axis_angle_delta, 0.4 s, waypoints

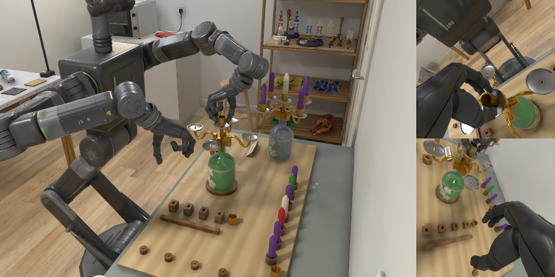R 400 -284 1053, 0 0 -100, 64 76 0, 64, tips 15 7 125, 24 86 126, 6 86 126, -10 41 66, -21 39 60. L 450 -11 1055, -1 0 -100, 100 -1 -1, 26, tips 15 -24 124, 24 -64 126, 6 -65 126, -10 -43 56, -22 -41 51. Base. Camera 805 -1046 1571, -32 82 -48, 93 36 -2

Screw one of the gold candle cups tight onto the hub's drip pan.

right position: 0.0 0.2 0.1; rotation: -0.77 -0.62 0.14 0.1; gripper: 6.5; thumb: 0.0 0.0 0.0; index: 0.0 0.0 0.0; middle: 0.0 0.0 0.0; ring: 0.0 0.0 0.0; little: 0.0 0.0 0.0
left position: 0.0 0.1 0.1; rotation: 0.01 0.00 1.00 51.7; gripper: 3.6; thumb: 0.0 0.3 0.0; index: 0.0 -0.8 0.0; middle: 0.0 -0.7 0.0; ring: 0.0 0.2 0.6; little: 0.0 0.2 0.5
base: 0.0 0.0 0.0
